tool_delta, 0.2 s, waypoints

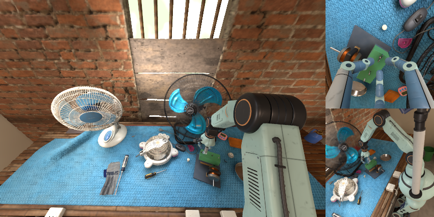R 290 686 433, 0 100 -1, 32 1 95, 30, tips 0 -23 146, 20 11 146, -20 11 146. Base. Camera 1569, 0 60 80, 100 0 0

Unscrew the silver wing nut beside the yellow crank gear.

R504500508500500506501t500500500i500500500m500500499
